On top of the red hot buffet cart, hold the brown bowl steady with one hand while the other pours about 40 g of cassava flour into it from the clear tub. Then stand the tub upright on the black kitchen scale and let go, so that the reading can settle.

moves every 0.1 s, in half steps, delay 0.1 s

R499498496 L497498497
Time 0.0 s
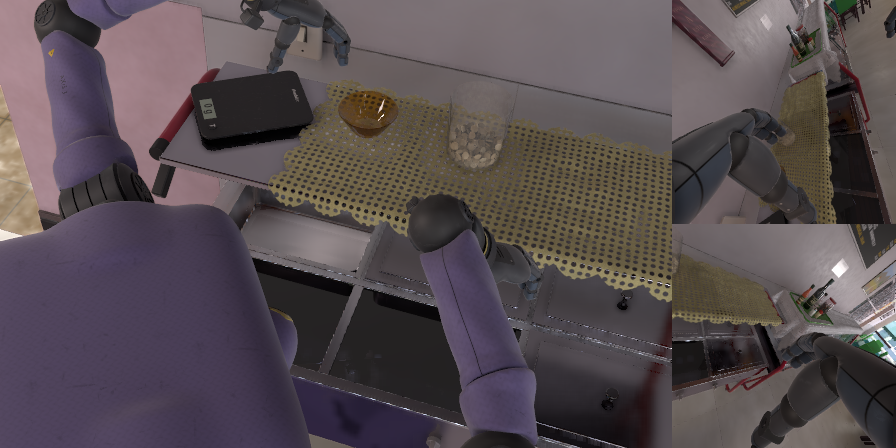C547 R558733436500600500595500530083t517489604i526592607m507592607e545702354 L495703519500600500405500470083t517511604i526408607m507408607e408694526

R497504497 L497502497
R497518497e497498497 L499516496e497510497
R497534497e494502495 L499534496e494524495
R498544494e494514495 L496546495e495538497
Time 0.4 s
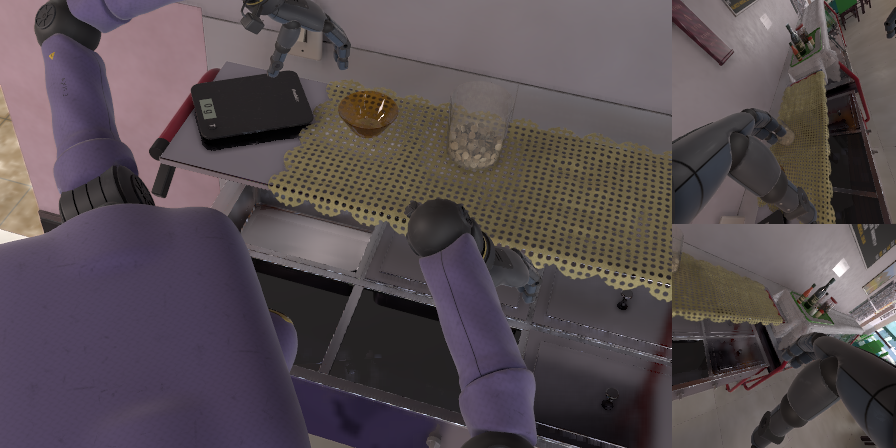C547 R558736436500600500595500530083t517489604i526592607m507592607e545702354 L496706519500600499405500470083t517511604i526408607m507408607e408696526

R499544496e497522497 L496544495e498542499
R499542496e498526499 L497542497e498540499
R499534496e496524499 L497534497e497530497
R499518496e496514499 L497518497e498514492
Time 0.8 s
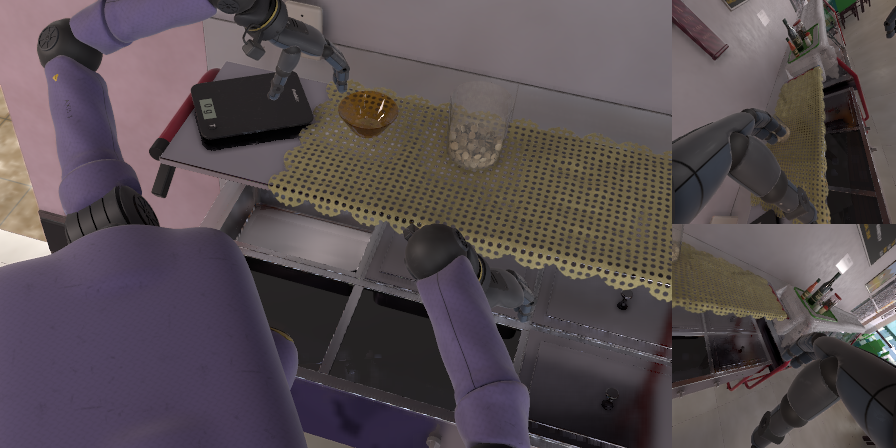C547 R558746436500600500595500530083t517489604i526592607m507592607e544706353 L495716519500600499404500470083t517511604i526408607m507408607e407705525

Re496504501
hold
hold
R497500497
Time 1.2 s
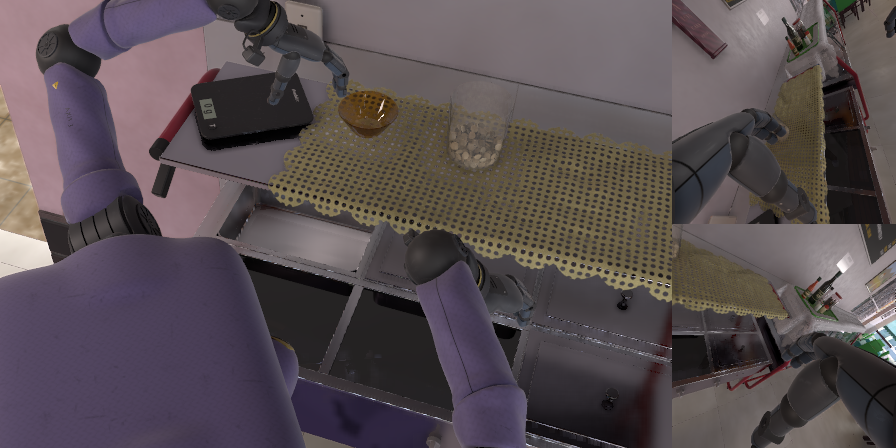C547 R558747436500600500595500530083t517489604i526592607m507592607e543708353 L495717519500600500405500470083t517511604i526408607m507408607e407707524

Lt500499500i500501500m500501500
L498502501501498498500t500489501i500512500m500512500
L498510509503498495500
L498516515503498495500t500485501i500512500m500512500
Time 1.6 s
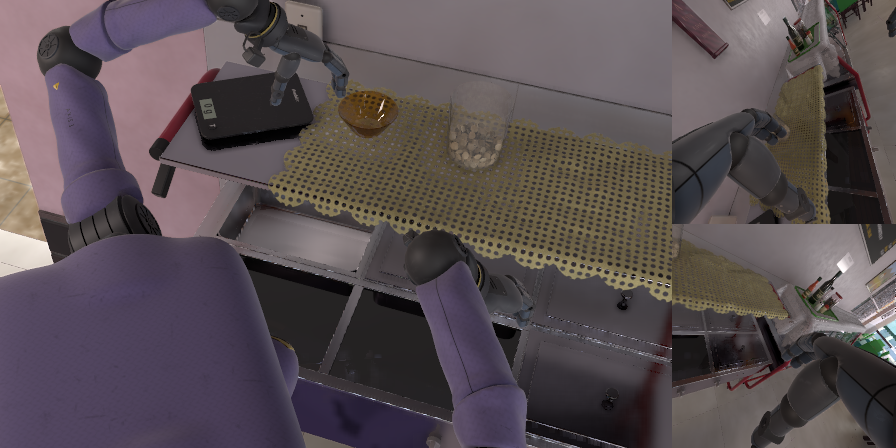C547 R558748436500600500595500530083t517489604i526592607m507592607e543708353 L495718520501600500405501470077t517506605i526414607m507414607e407708525

L499520519503496495500t500487500i500511500m500511500
L500520521504496493500t500487500i500512500m500512500e510552514
L501520518504496493500t500489500i500512500m500512500e492526502
L500524523506494492500t500495500i500505500m500505500
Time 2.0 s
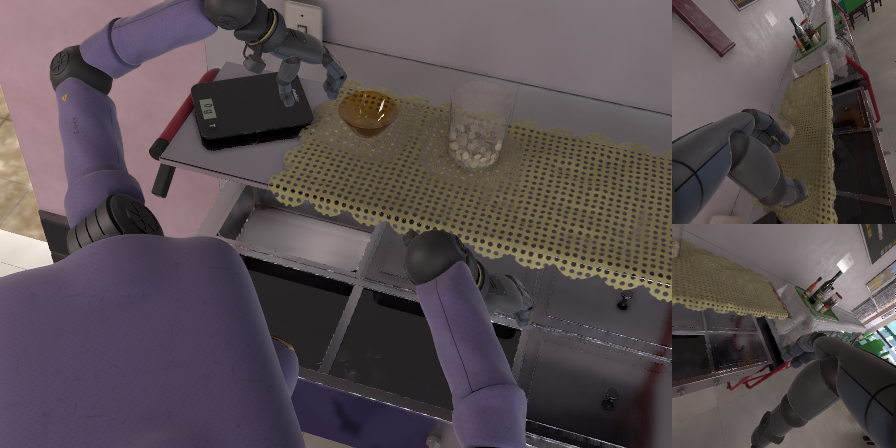C547 R558748436500600500595500530083t517489604i526592607m507592607e543708353 L496723525506600502406507468047t517490606i526428607m507428607e408718528

L501540537509492487500t500496500i500505500m500505500e438464468
L501554554509490483500t500499500m500502500e439462464
L502562564511490480500t501487498i500511498m500506499
L504566570513488480500t500496499i500504499m500503499
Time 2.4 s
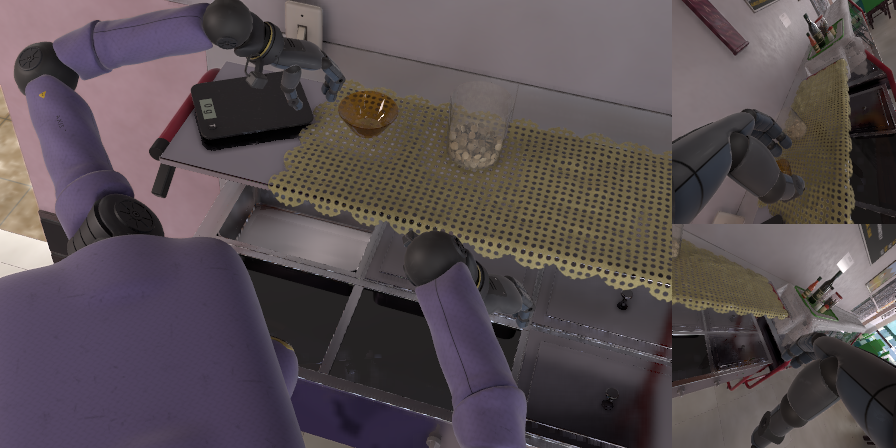C547 R558747436500600500595500530083t517489604i526592607m507592607e543708352 L498732534516598509409518463037t517486606i526434607m507434607e398713522

L506568569512488478500t501483497i500513497m500507499
L507568567512488478500t499505501i500497501m500497501
L505568567512488478500
L505566565512488478500i500494501m500494501
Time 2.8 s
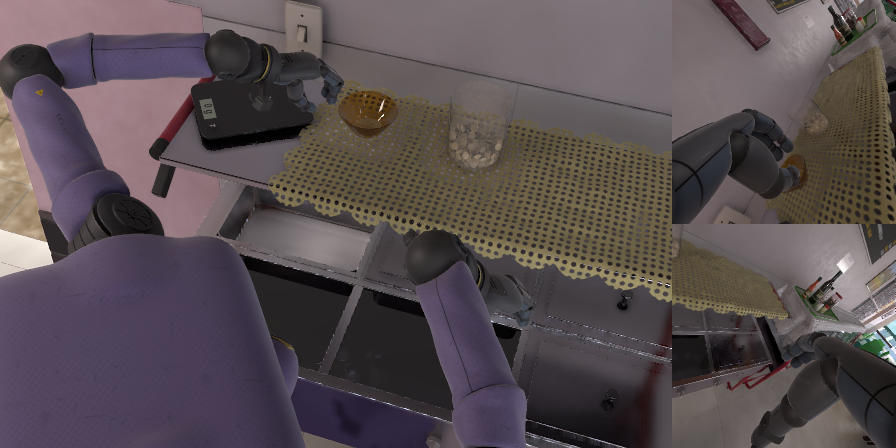C547 R558748436500600500595500530083t517489604i526592607m507592607e543708353 L500748550530594519417535457022t517477605i526439606m507439606e393712519

L505562559513488480500
L505556551513488480500
L508556550513488480500
L513560550511490482500
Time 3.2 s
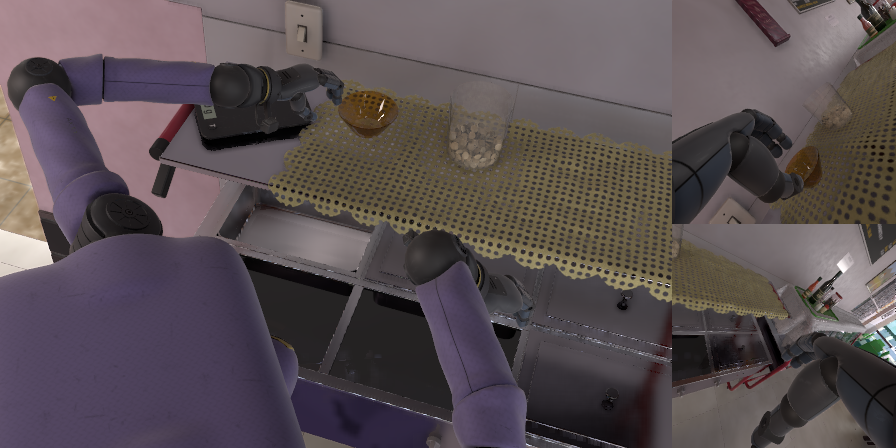C547 R558748436500600500595500530083t517489604i526592607m507592607e543708353 L502761563542586529428551454034t516484606i526435607m507435607e394720522

L520560546508492485500
L525556536509492487500
L521544523507492489500
L516528512506496492500
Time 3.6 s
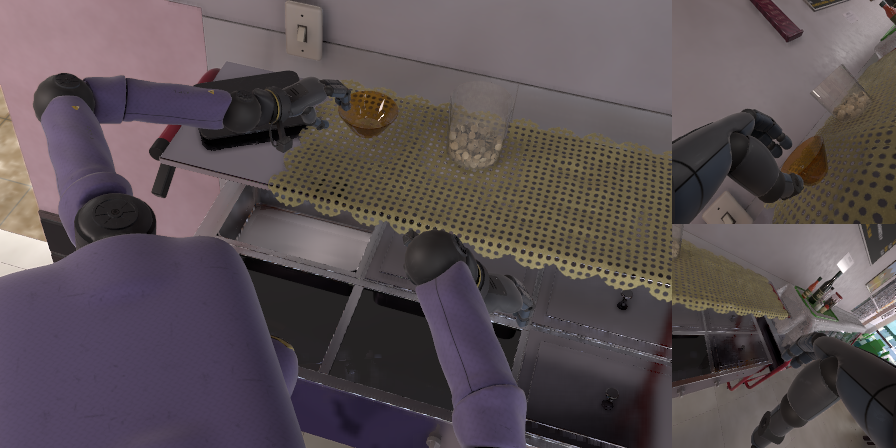C547 R558748436500600500595500530083t517489604i526592607m507592607e543708352 L507774573549579537437562453034t516484606i526435607m507435607e400730526

L507514504503498495500
L502504499501498498500
hold
hold
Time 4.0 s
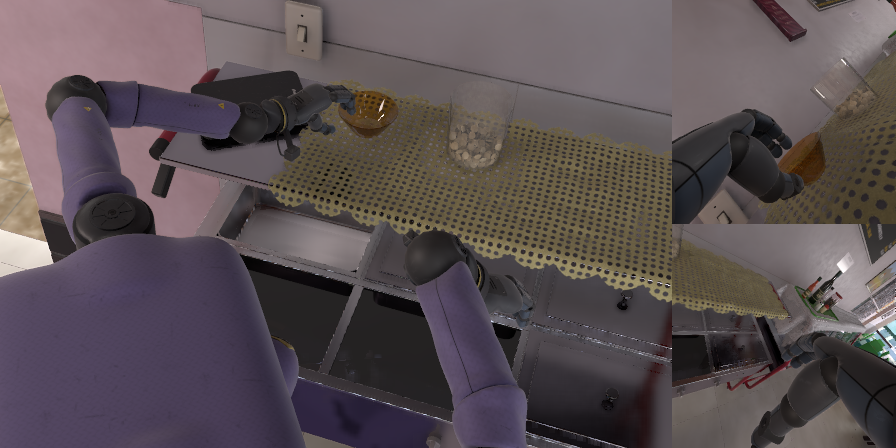C547 R558748436500600500595500530083t517489604i526592607m507592607e543708352 L509777575551577539439564453034t516484606i526435607m507435607e404732527

hold
hold
L497496497
L496494495
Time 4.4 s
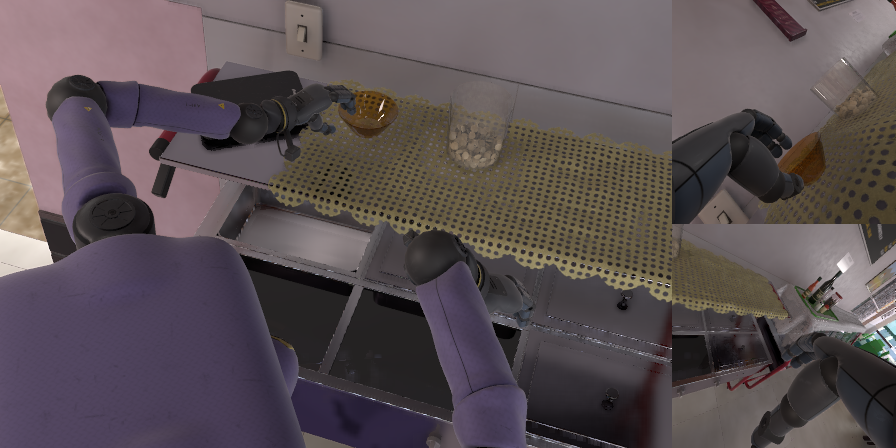C547 R558748436500600500595500530083t517489604i526592607m507592607e543708352 L509777575551577539439564453034t516484606i526435607m507435607e404732527

L496492493
hold
hold
L499498498
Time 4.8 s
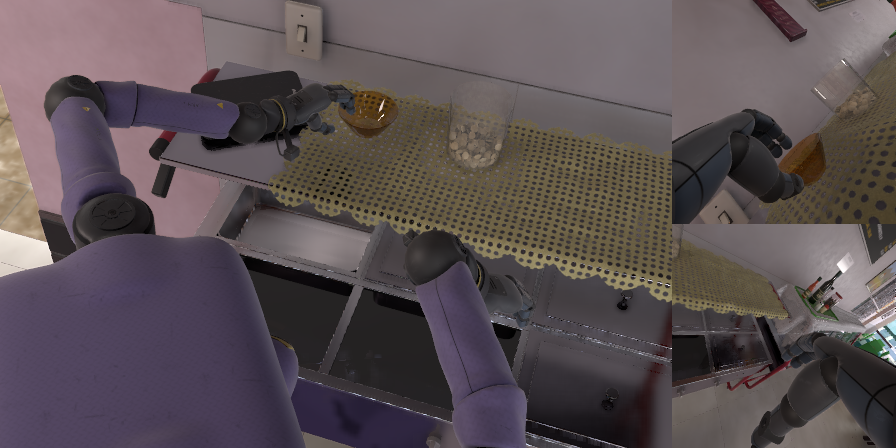C547 R558748436500600500595500530083t517489604i526592607m507592607e543708353 L509776574551577539439564453034t516484606i526435607m507435607e404732527

L502502501
L507508504t501494500i500505500m500505500
L514516511
L517520516t500494500i500505500m500505500
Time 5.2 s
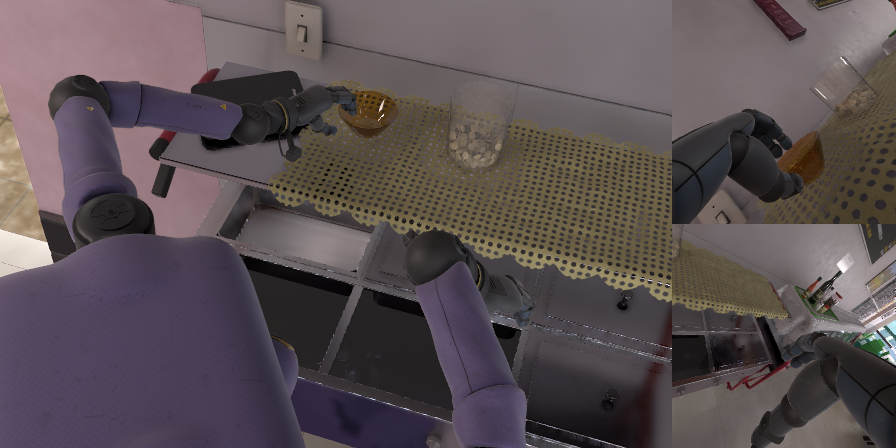C547 R558748436500600500595500530083t517489604i526592607m507592607e543708353 L510778575551577539439564453030t517482606i526437607m507437607e405732528

L516520512t500495500i500505500m500505500
L513514509t500496500i500505500m500505500
L508510506t500496500i500505500m500505500
L505506503t500496500i500505500m500505500
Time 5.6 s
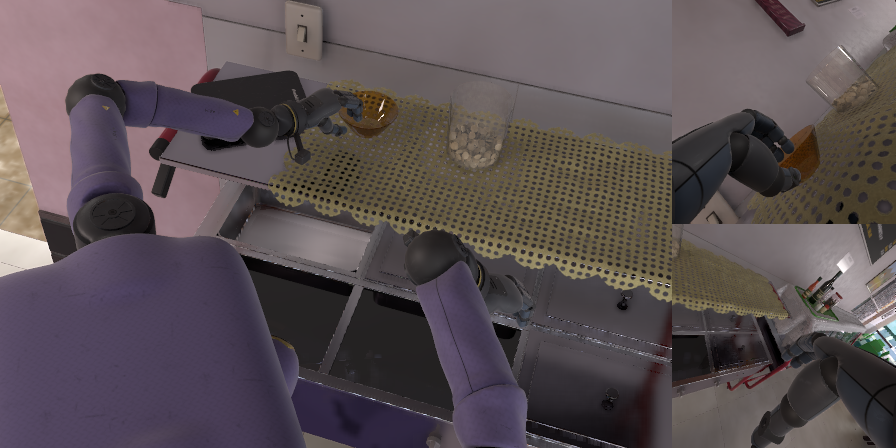C547 R558748436500600500595500530083t517489604i526592607m507592607e543708353 L513782578551577539439564453019t517477606i526442607m507442607e411733529

Lt500496500i500505500m500505500
L499498498t500495500i500505500m500505500
Lt500495500i500505500m500505500
Lt500495500i500505500m500505500
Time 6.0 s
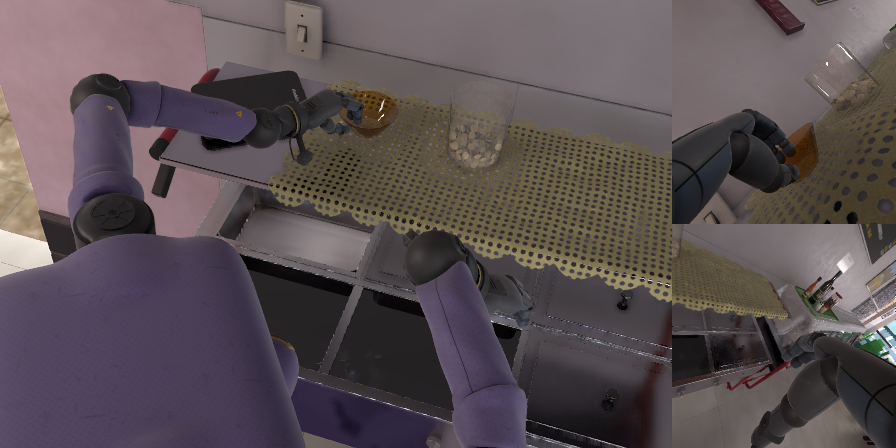C547 R558748436500600500595500530083t517489604i526592607m507592607e543708352 L514784579551577539439564453008t517472606i526449607m507449607e413733530

L499496496t500495500i500505500m500505500
Lt500495500i500505500m500505500
Lt501491496i500505497m500503498
Lt502481491i500511493m500506496
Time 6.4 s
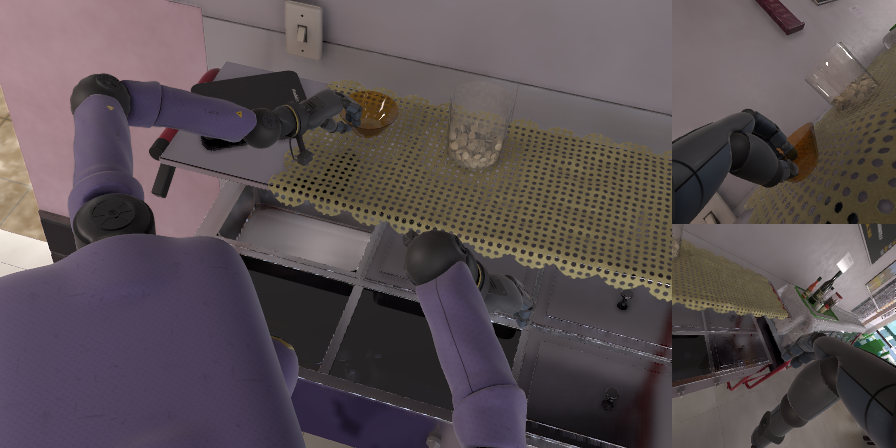C547 R558748436500600500595500530083t517489604i526592607m507592607e543708352 L514784579551577539439564453000t517469607i526453607m507453607e413733530

Lt503474486i500516489m500508494
Lt503475488m500508496
Li500516491m500509496
hold
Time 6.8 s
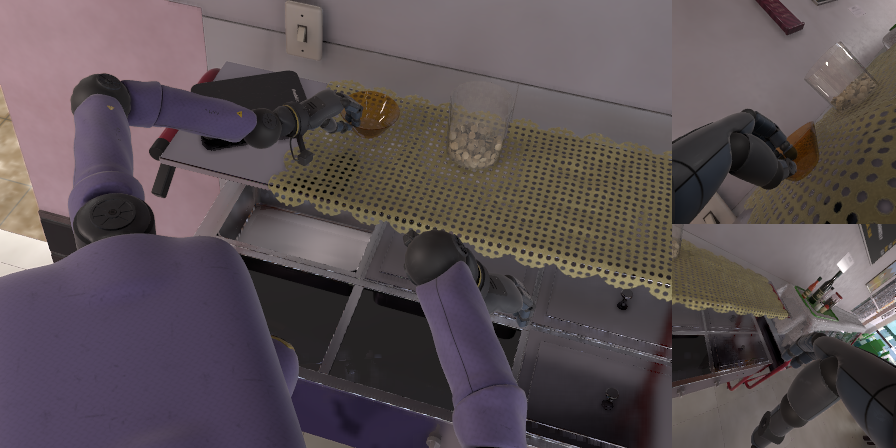C547 R558748436500600500595500530083t517489604i526592607m507592607e543708352 L514784579551577539439564453000t517466605i526453606m507453606e413733530

hold
L499492496501500498500
L499488496503500495500
L497482497506500492500
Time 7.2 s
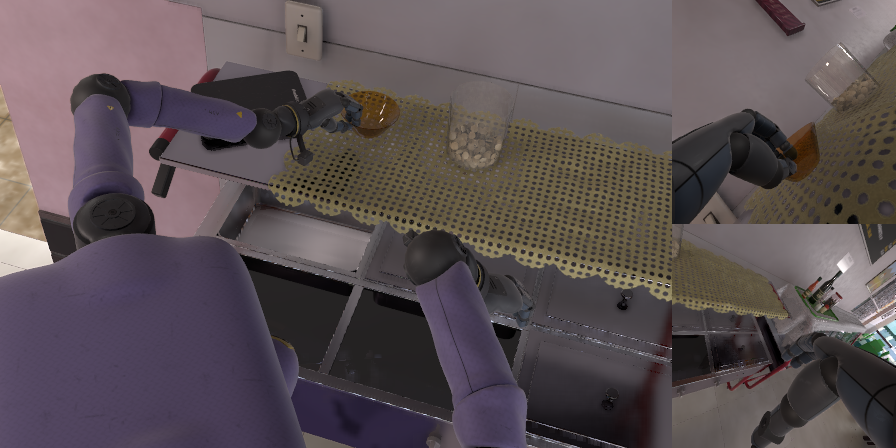C547 R558748436500600500595500530083t517489604i526592607m507592607e543708352 L514784579551576540440565453000t517466605i526453606m507453606e413733530

L496476495509500489500
L496472495511500488500
L496472495511500486500
L497476497509500489500
